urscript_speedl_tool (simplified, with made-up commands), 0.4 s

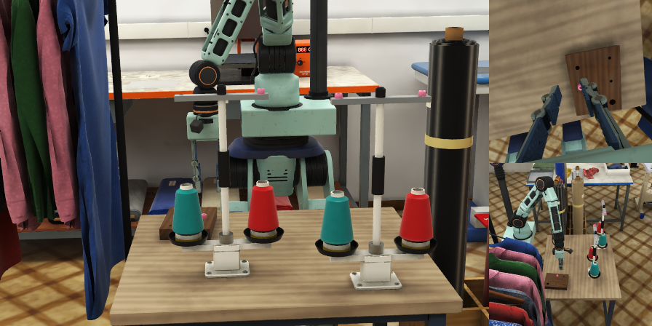R -103 521 1744, 0 100 -1, -100 0 -2, 38. Base. Camera 656, -1 26 97, 100 2 0

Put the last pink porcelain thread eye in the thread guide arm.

speedl(in_tool([-0.070, 0.036, 0.105, 0.00, 0.00, 0.00]), a=5)
rq_move(185)
set_base([0.000, 0.000, 0.000])
